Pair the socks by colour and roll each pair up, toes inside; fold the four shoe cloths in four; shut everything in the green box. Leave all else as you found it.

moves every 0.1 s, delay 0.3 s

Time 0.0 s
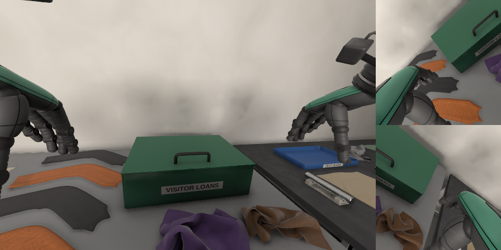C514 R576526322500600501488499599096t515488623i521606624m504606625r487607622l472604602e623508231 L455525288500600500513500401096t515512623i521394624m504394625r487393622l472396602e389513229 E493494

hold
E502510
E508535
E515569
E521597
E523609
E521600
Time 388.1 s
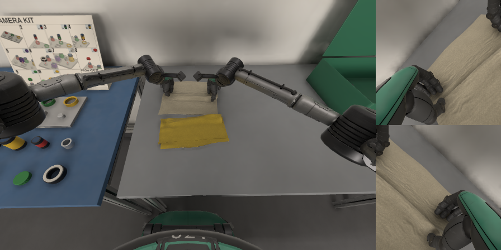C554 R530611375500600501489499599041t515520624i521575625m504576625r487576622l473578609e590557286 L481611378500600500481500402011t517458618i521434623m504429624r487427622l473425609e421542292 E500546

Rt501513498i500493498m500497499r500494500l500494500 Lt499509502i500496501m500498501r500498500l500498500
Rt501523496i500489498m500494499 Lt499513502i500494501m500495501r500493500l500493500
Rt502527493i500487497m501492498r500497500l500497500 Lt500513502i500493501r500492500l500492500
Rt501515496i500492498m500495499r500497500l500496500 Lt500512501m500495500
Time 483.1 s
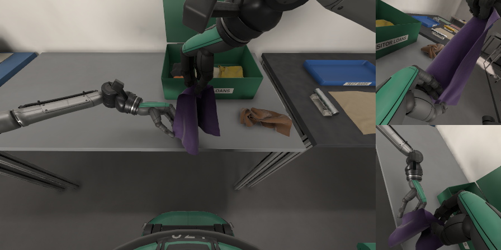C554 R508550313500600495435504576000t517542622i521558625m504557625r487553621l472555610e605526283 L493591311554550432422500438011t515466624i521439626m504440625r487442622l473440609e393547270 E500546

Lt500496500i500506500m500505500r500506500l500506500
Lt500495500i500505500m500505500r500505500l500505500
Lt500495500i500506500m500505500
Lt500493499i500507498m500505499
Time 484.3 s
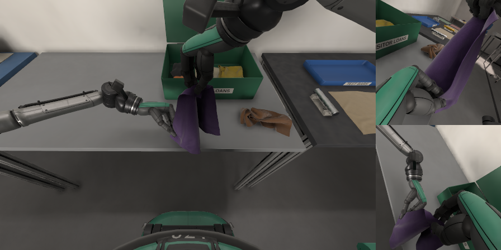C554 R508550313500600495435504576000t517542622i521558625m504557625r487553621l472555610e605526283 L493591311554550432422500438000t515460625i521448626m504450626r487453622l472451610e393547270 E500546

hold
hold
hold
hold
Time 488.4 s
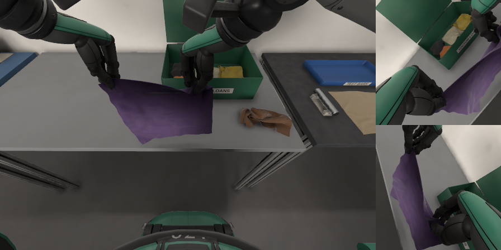C554 R508550313500600495435504576000t517542622i521557625m504557625r487553621l472555610e605526283 L461546313499600495471495404000t516459625i521448626m504451626r487453622l472451610e381517253 E500546

hold
hold
hold
hold
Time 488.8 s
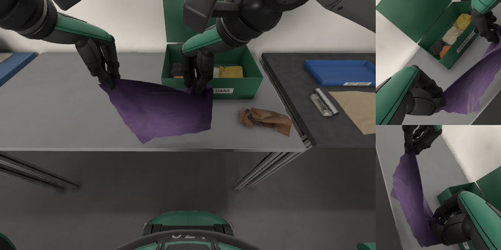C554 R508550313500600495435504576000t517542622i521557625m504557625r487553621l472555610e605526283 L461546313499600495471495404000t516459625i521448626m504451626r487453622l472451610e381517253 E500546

hold
hold
hold
hold
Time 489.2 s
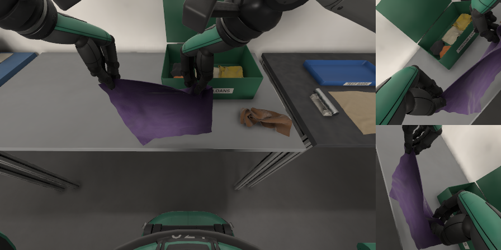C554 R508550313500600495435504576000t517542622i521557625m504557625r487553621l472555610e605526283 L461546313499600495471495404000t516459625i521448626m504451626r487453622l472451610e381517253 E500546

hold
hold
hold
hold
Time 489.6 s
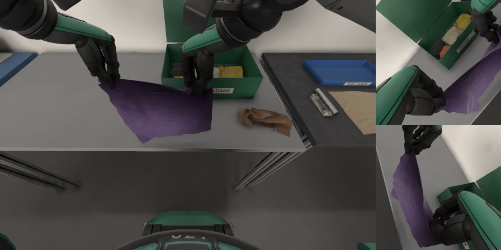C554 R508550313500600495435504576000t517542622i521557625m504557625r487553621l472555610e605526283 L461546313499600495471495404000t516459625i521448626m504451626r487453622l472451610e381517253 E500546

hold
hold
hold
hold
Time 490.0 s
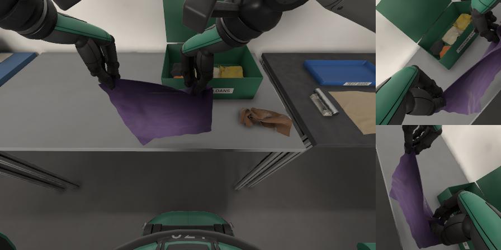C554 R508550313500600495435504576000t517542622i521557625m504557625r487553621l472555610e605526283 L461546313499600495471495404000t516459625i521448626m504451626r487453622l472451610e381517253 E500546

hold
hold
hold
hold
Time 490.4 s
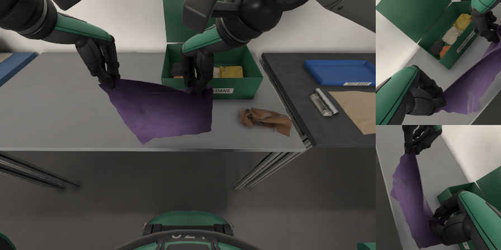C554 R508550313500600495435504576000t517542622i521557625m504557625r487553621l472555610e605526283 L461546313499600495471495404000t516459625i521448626m504451626r487453622l472451610e381517253 E500546

hold
hold
hold
hold
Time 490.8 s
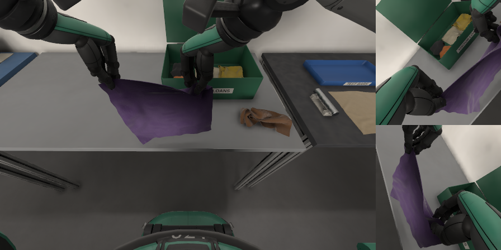C554 R508550313500600495435504576000t517542622i521557625m504557625r487553621l472555610e605526283 L461546313499600495471495404000t516459625i521448626m504451626r487453622l472451610e381517253 E500546

hold
R500507498500507499500 L501503499
R499515495501513497500 L501506499
R498521494501516497500 L501510499
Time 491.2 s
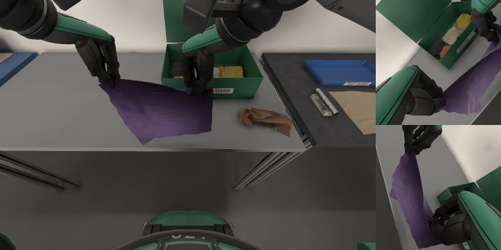C554 R508550313500600495435504576000t517542622i521557625m504557625r487553621l472555610e605526283 L461546313499600495471495404000t516459625i521448626m504451626r487453622l472451610e381517253 E500546

R498524495500516499500 L501513500
R499527498499515499500 L501515501499500500500
R500527502499513499500e493506505 L501516504
R500523513497508499500e494504504 L501516512497500501500
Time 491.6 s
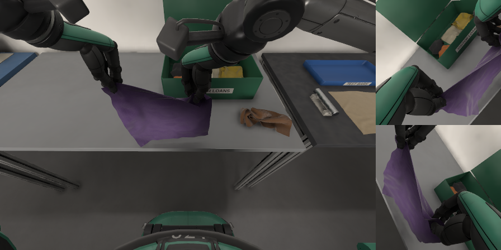C554 R508557312502600496451505587000t517542622i521557625m504557625r487553621l472555610e603527285 L462549313499600495471495404000t516459625i521448626m504451626r487453622l472451610e381518253 E500546

R500517524496503498500 L500515521496500502500
R500514529 L500513526
R500514529 L500513527
R500515529500500500500 L499515527500500500500e507502513
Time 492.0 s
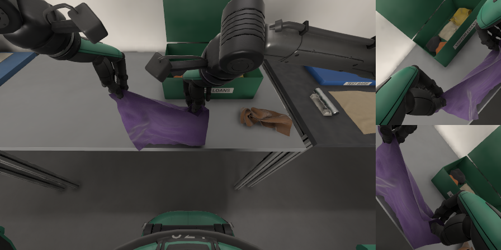C554 R507568317503600491465509593000t516542622i521557625m504557625r487553621l472555610e600530287 L462556318497600491471491405000t516459625i521448626m504451626r487453622l472451610e383520257 E500546

R500517529 L499517527e508500513
R501520529 L499520528
R501522529 L499522528501500500500
R500525529 L500525527
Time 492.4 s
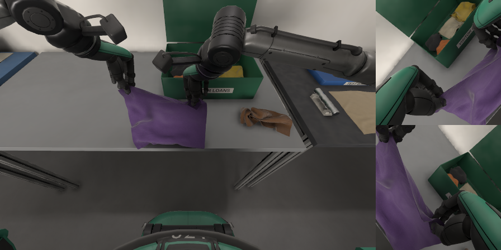C554 R507573327504599490465511593000t516542622i521557625m504557625r487553621l472555610e598532288 L462562328497599490471489405000t516459625i521447626m504451626r487453622l472451610e385520262 E500546

R500525529 L500526527
R501527528 L499526527
R501527527e491508503 L499526526
R501527525 L499526523
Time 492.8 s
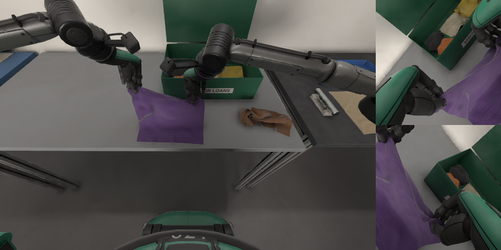C554 R507583340504599490465511593000t516542622i521557625m504557625r487553621l472555610e594537289 L462572340497599490471489405000t516459625i521447626m504451626r487453622l472451610e389522268 E500546

R500524521 L499524520
R500515512 L499515512501500500500
R500505505
hold
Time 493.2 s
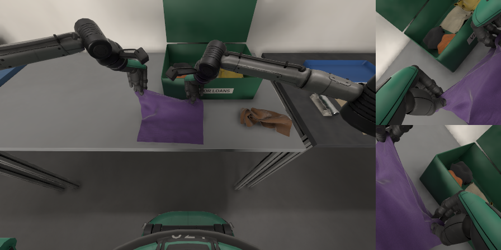C554 R507595351504599490465511593000t516542622i521557625m504557625r487553621l472555610e590541291 L462584351497599490471489405000t516459625i521447626m504451626r487453622l472451610e393526274 E500546

hold
L500499500
hold
R501499499 L500500499
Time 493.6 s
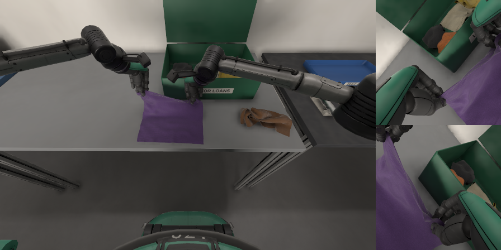C554 R507598353504599490465510593000t516542622i521557625m504557625r487553621l472555610e588543292 L462586353497599490471490405000t516459625i521447626m504451626r487453622l472451610e395528275 E500546

R500494492501498500500 L499501490503499499500
R500489484502496501500 L498502480506499498500
R499490479502494501500 L498505474507499498500
R499495478502494501500 L499509472507498498500e484503479
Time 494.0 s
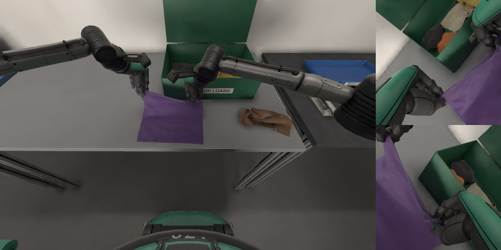C554 R507597352504599491465510593000t516542622i521557625m504557625r487553621l472555610e588543291 L462586352497600491471491405000t516459625i521447626m504451626r487453622l472451610e395528275 E500546

R499502478501494501500 L499514472507498498500e485503479
R499508477501495501500e511502493 L499517473507499498500
R499512477502495501500 L499520473507499498500
R499515478502494501500 L499521473507499498500
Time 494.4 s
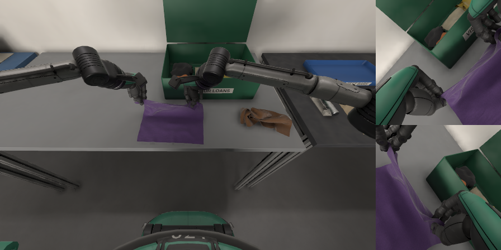C554 R507594344503600494457506590000t517542622i521557625m504557625r487553621l472555610e594542289 L461589342500600502474502403000t516459625i521448626m504451626r487453622l472451610e388529267 E500546

R499518479501494501500 L498523474506499498500
R499518481501494501500 L498522476506498498500
R500517483501495501500 L499520479507498498500
R500515484501495501500 L499518481507499498500
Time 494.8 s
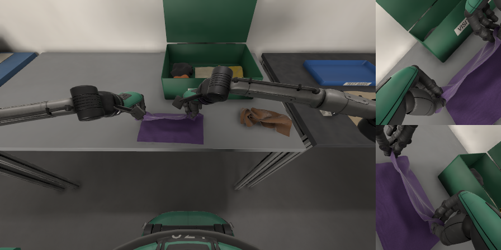C554 R506600335502600497450503586000t517542622i521557625m504557625r487553621l472555610e598544286 L461598331503599513476513404000t516459625i521448626m504451626r487453622l472451610e383533258 E500546

R500512486502495501500 L500515483507499498500
R500510488502494501500 L500512487508498498500
R501507492501494502500 L500508491508498499500
R501505495501495502500 L499506493507499499500
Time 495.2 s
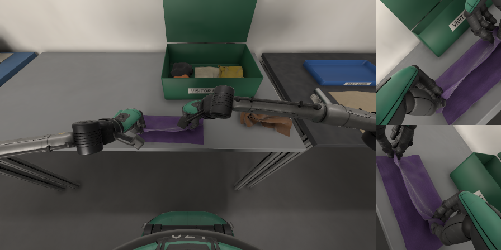C554 R506607328501600499443501582000t517542622i521557625m504557625r487553621l472555610e601548282 L460606323505597523479523405000t516459625i521448626m504451626r487453622l472451610e380537251 E500546

R500502498501497501500
hold
R500500500
hold
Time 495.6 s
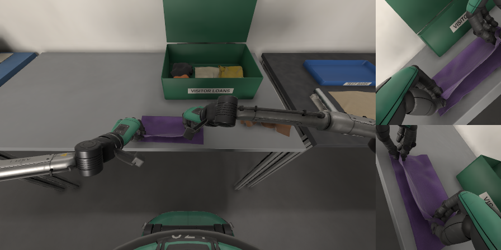C554 R506610325498600501437498578000t517542622i521557625m504557625r487553621l472555610e604549280 L460610320507594533482534408000t516459625i521448626m504451626r487453622l472451610e380540248 E500546

hold
R501501500501500500500
R501502500501500501500t499504499i500496499m500499500r500502501l500502500
R501502498t499496501i500501500m500503500r500507501l500506500
R502501498t498491502i500503500m500504500r500508500l500506499
R502500497t498486502i500509500m500509500r501508499l500510500
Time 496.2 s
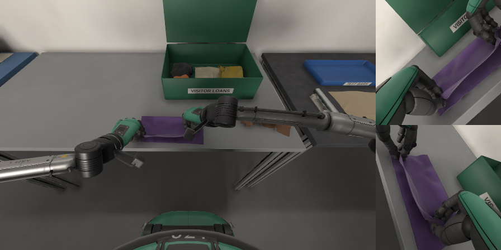C554 R506610325498600502437497577000t517542622i521557625m504557625r487553621l472555610e604550280 L460610320507594533482534408000t516459625i521448626m504451626r487453622l472451610e380540248 E500546

R502500497t499493502i500504501m500503501r500504500l500505500
R502500497t500490501i500507501m500506501r500507500l500508500
R502501497t500494500i500502500m500502500r500504500l500504500
R502501497t500487500i500507500m500507500r500508500l500508500e502497500
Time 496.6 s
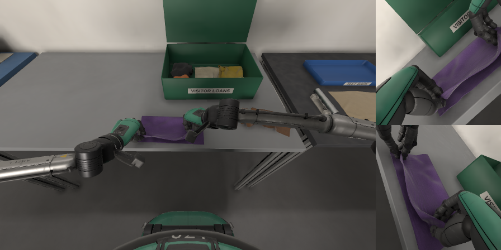C554 R507611324497600503437496577012t515534624i521561625m504561625r487561621l472562609e605550279 L460610320507594533482534408000t516459625i521448626m504451626r487453622l472451610e380540248 E500546

R503501497t500493500i500501500m500501500r500501500l500501500
R503500497t500489500i500505500m500505500r500505500l500505500
R503500497i500502500m500502500r500502500l500502500
R502501497t500487500i500508500m500508500r500508500l500508500
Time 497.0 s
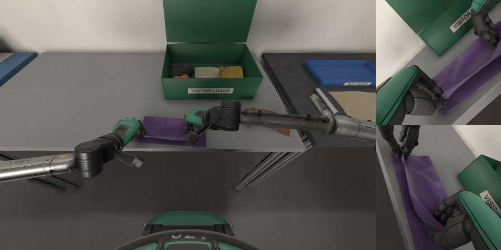C554 R508611323497600502437496577025t515527624i521567625m504567625r487567621l472569609e606549278 L460610320507594533482534408000t516459625i521448626m504451626r487453622l472451610e380540248 E500546

R502500497t500493500i500503500m500503500r500503500l500503500
R502500497t499489500i500507500m500508500r500507500l500507500
R502501498t499491500i500505500r500505500l500505500
hold
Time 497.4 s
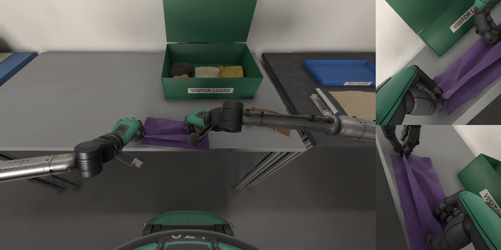C554 R509611322497600502437497577039t515518624i521572626m504572625r487572621l472574609e607549277 L460609320507594533482534408000t516459625i521448626m504451626r487453622l472451610e380540248 E500546

Rt499496500
Rt499498500
Rt499500500i500499500m500499500r500499500l500499500
Rt500508500i500496499m500498499r500494500l500494500
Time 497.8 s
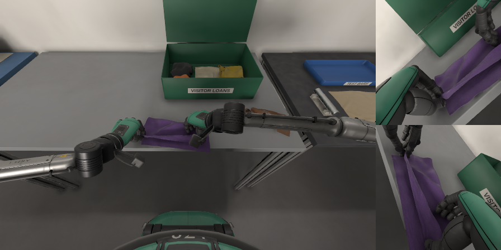C554 R509611321497600502437497577055t515509624i521579626m504579625r487579621l473582609e608549277 L460609320507594533482534408000t516459625i521448626m504451626r487453622l472451610e380540248 E500546

Rt500514499i500494499m500496499
Rt500517499i500493499m500496499l500495500
Rt500511499m500496500r500496500l500496500
Rt500492501i500506501m500503501r500506500l500506500
Rt500487501
Rt500486501
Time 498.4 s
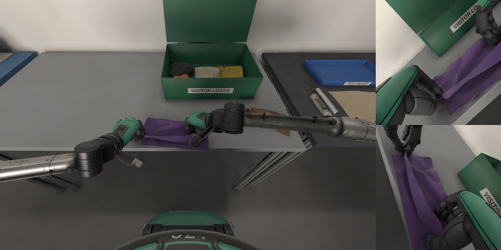C554 R510611321498600502437497577036t515523623i521572625m504575624r487574622l473575609e608549277 L460609320506594533482534408000t516459625i521448626m504451626r487453622l472451610e380540248 E500546

Rt500490501m500502500
Rt500493501
hold
hold
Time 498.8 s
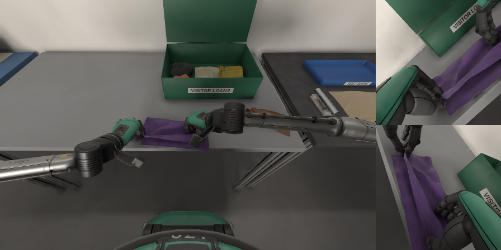C554 R510611321497600502437497577050t515514624i521579626m504579625r487580622l473582610e608549277 L460609320507594533482534408000t516459625i521448626m504451626r487453622l472451610e380540248 E500546

R501502500499500499500t499498500 L502499500
R500502501498500498500 L503499500
R499502505t499500499 L503499502
R498502509 L502499505
R497502511t499502499 L501499506
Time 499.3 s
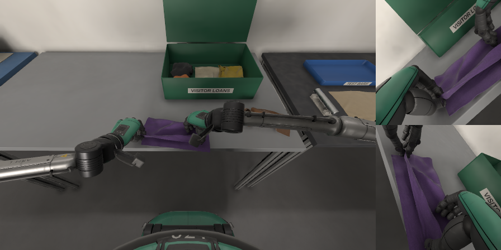C554 R509611321499600501437499577054t515511625i521579626m504579625r487580621l473582610e607549278 L461609320507594533482534408000t516459625i521448626m504451626r487453622l472451610e380541249 E500546

R497501512t499503500 L501500506
R496501512 L501500507
R496501512t500503500 L501499507
R497501512t500503500 L501499506
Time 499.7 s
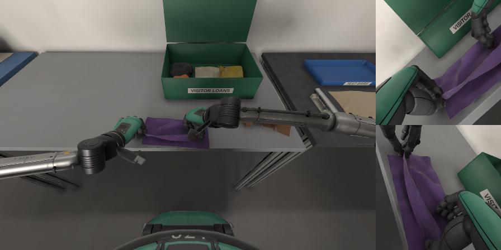C554 R508611324499600501437499577053t515511624i521579626m504579625r487580621l473582610e605549279 L461609321507594533482534408000t516459625i521448626m504451626r487453622l472451610e380541250 E500546

R497501511m500502501 L501500505
R498501507i499502499 L501500504
Rt501502500
Ri500501500
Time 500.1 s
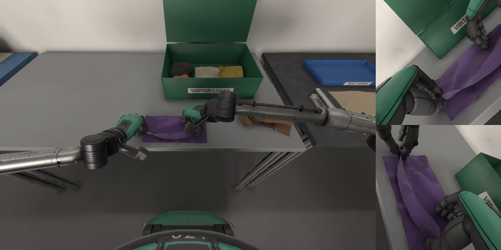C554 R507611329499600501437499577050t514513624i521579626m504579625r487580621l473582610e603549281 L462609324507594533482534408000t516459625i521448626m504451626r487453622l472451610e381541251 E500546

R500502500
hold
Ri500499500
Rt501498500i500502500m500504500r500503500l500503500
R501502499t501497500m500505500 L500500498
R502502498499499499500m500505500 L501500497
Rt500494500i500503500m500507500r500503500l500503500 L501500496
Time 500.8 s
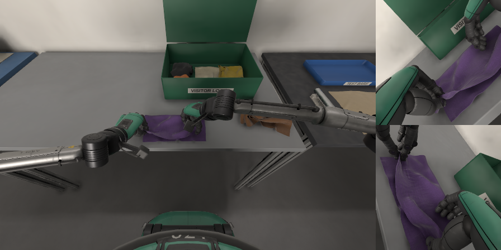C554 R507611331499600501437499577050t515515624i521580625m504579625r487580622l473583610e602549282 L462609325507594533482534408000t516459625i521448626m504451626r487453622l472451610e381541252 E500546

R502502498i500502500r500502500l500502500 L502500495
R503501497t500492500i500505500m500508500r500504500 L502500495
R503501497500499500500i500503500m500506501r500502500l500501500 L502500495
R502501498t500492500i500506500m499508501r500505500l500504499 L502500494
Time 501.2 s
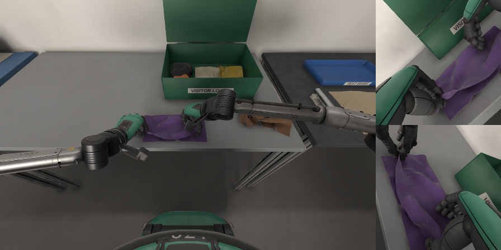C554 R507611330500600500436500577059t515510624i521584625m504585625r487584622l473587609e602548281 L462609323507594533482534408000t516459625i521448626m504451626r487453622l472451610e381541252 E500546

R502501498499499500500t500497500 L502500494
R502502497499499500500t500497500i500505500m500508500r500506500l500505499 L502500494
R502502498m500507500l500504499 L502500495
R502502498t500497500i500503500m500507500r500505500l500504498 L501500496
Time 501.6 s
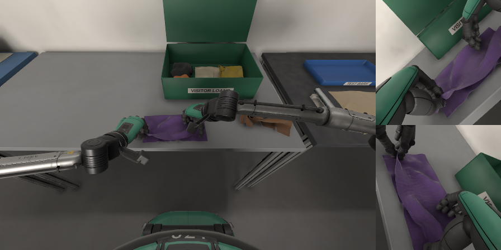C554 R508611329500600501435499576072t515503624i521589625m504591625r487588622l473589609e603548281 L463609321507594533482534408000t516459625i521448626m504451626r487453622l472451610e381542251 E500546

R502501498499499499500m500506500l500503499 L501500497
R502501498t500497500i500503500m500505500r500503500l500503499
R502501498499499500500
Rm501501500l500501500 L500500500
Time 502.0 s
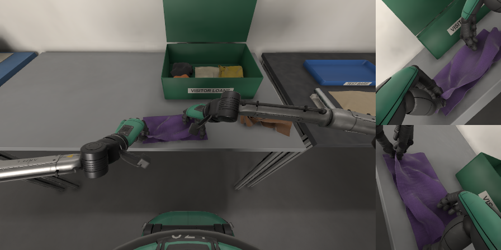C554 R509611328500600500434499575081t515500624i521594625m504599625r487594622l473595607e604548280 L464609319506594533482534408000t516459625i521448626m504451626r487453622l472451610e381542251 E500546

Rm501499500
Rm500498501
Rm500497501
Rm500496501
